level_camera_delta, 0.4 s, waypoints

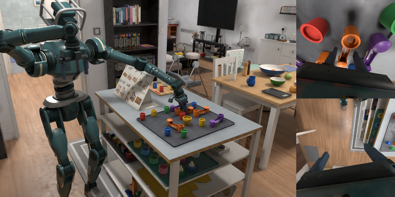R -343 348 1161, 0 100 0, 69 0 72, 110. L 260 742 1625, 31 94 14, -39 -1 92, 49. Base. Camera 779, 0 38 93, 100 -1 0

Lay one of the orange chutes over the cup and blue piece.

R500499500 L500511500500498499500 B501500500
